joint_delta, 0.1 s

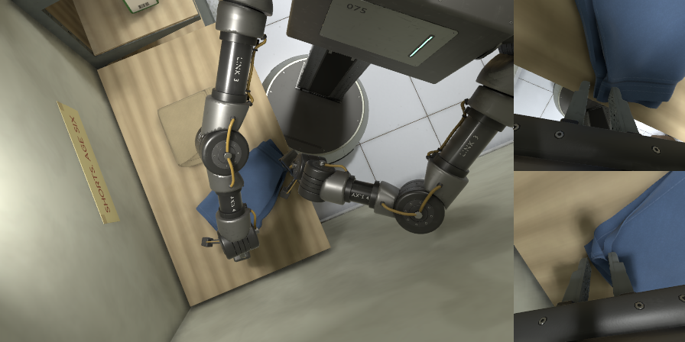R joints 70 -1 -115 33 -53 4 7, 644 -132 37, 13 2 -99, -82 -57 -12, 25. L joints 62 -1 -107 84 -60 -24 -38, 379 -52 37, -1 -18 -98, -48 -86 16, 27. Torso joints 890. Base. Camera 497 -123 1226, -7 -2 -100, -32 95 0

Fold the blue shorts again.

R504538528577535448517505 L510488494503466488529500 B500500500
